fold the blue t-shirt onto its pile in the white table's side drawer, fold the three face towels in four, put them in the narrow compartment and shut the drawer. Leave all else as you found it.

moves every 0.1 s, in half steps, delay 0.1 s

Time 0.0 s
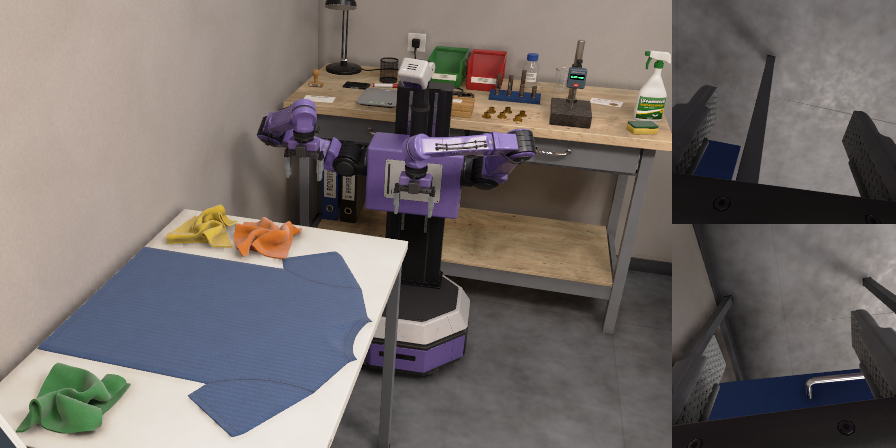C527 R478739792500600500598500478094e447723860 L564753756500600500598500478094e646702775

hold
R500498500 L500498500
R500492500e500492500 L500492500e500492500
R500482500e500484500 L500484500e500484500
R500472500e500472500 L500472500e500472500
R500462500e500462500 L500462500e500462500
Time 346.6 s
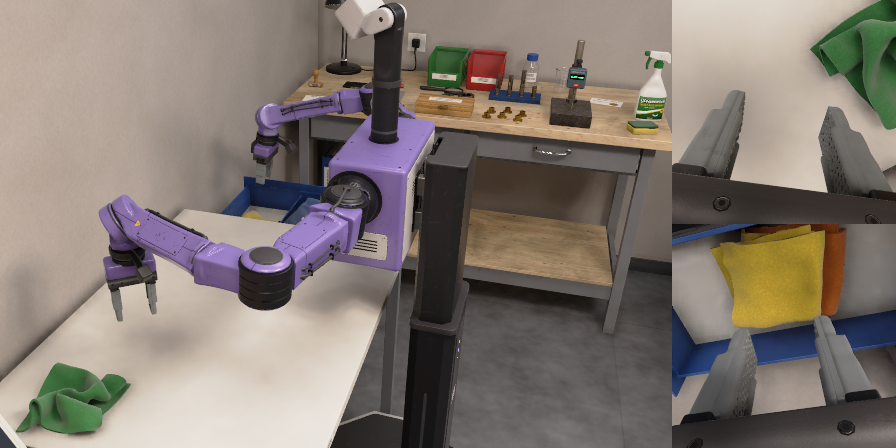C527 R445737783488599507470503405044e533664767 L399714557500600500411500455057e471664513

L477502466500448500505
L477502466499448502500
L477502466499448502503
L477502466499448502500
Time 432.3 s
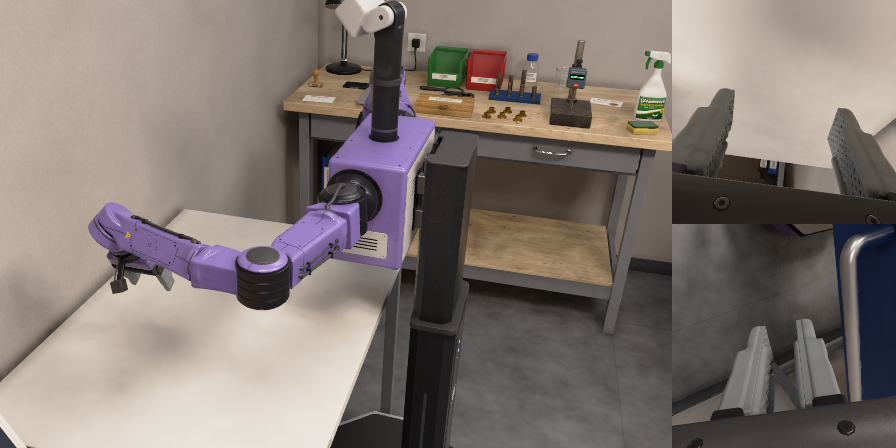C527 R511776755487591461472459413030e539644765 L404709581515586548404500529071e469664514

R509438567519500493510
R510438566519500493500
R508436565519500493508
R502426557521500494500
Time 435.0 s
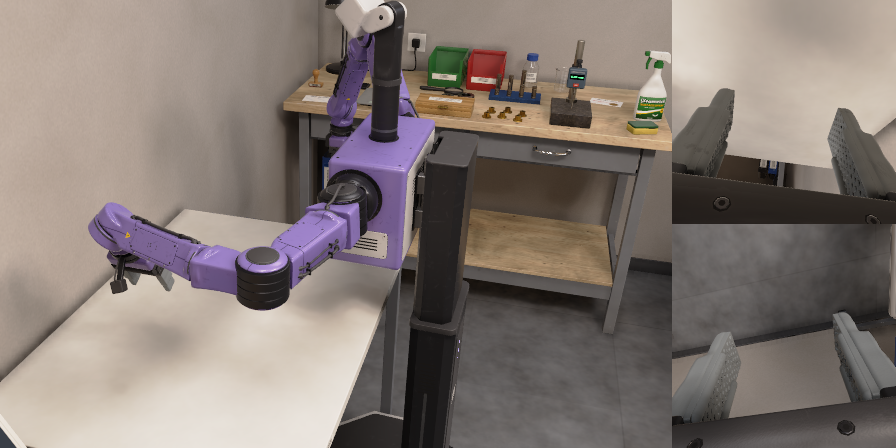C527 R507730780500600500470500405070e527606736 L404709581515586548404500529071e469664514

done
